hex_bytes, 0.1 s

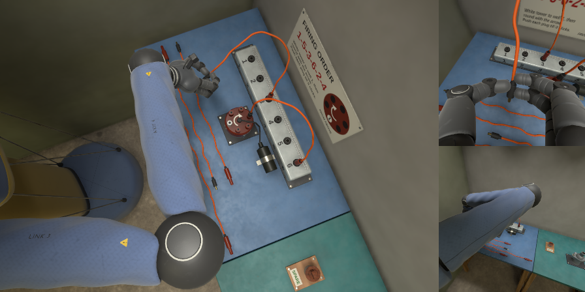R -33 916 412, 57 74 36, 55 -2 -83, 5, tips 0 -14 158, 15 13 160, -15 14 160. Base. Camera 1121, 0 98 18, 100 0 0

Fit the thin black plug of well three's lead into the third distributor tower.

7F48BC8027858D582DFFF800800800800800800800800800800800800
